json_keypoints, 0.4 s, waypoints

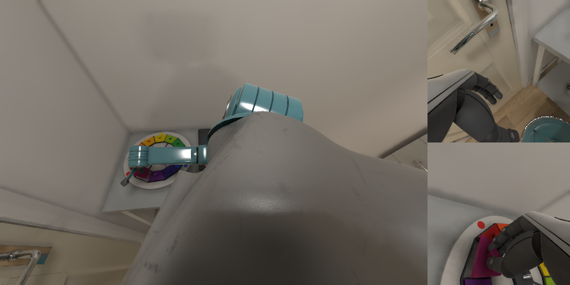R 469 -268 75, -1 -1 -100, 94 -34 -1, 4, tips 15 35 124, 24 56 126, 7 52 124. L 312 109 172, -37 -30 -88, -87 -22 44, 60, tips 15 -9 124, 21 -84 125, 4 -84 125. Base. Head -73 52. Camera 57 -72 672, 18 -59 -78, -96 -29 0
{"right": {"points": [469.7, -267.2, 195.2, 457.3, -263.9, 75.3, 479.8, -271.9, 75.1], "thumb": [14.7, 34.9, 123.7], "index": [23.7, 55.9, 125.6], "middle": [6.6, 51.8, 124.5]}, "left": {"points": [356.4, 144.6, 277.3, 277.3, 100.1, 189.2, 346.8, 117.5, 154.2], "thumb": [15.0, -9.3, 124.2], "index": [21.1, -83.8, 125.4], "middle": [4.2, -84.1, 125.0]}, "base": [0.0, 0.0, 0.000], "head": [-1.275, 0.902]}

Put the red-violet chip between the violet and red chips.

{"right": {"points": [470.8, -267.2, 180.2, 461.1, -263.9, 60.3, 480.0, -270.6, 60.2], "thumb": [14.7, 39.9, 122.7], "index": [21.9, 48.1, 122.7], "middle": [6.6, 51.8, 125.5]}, "left": {"points": [356.0, 144.5, 277.5, 276.8, 99.9, 189.5, 346.6, 117.3, 154.3], "thumb": [14.9, -9.1, 124.0], "index": [21.1, -84.1, 125.4], "middle": [4.2, -84.1, 124.9]}}
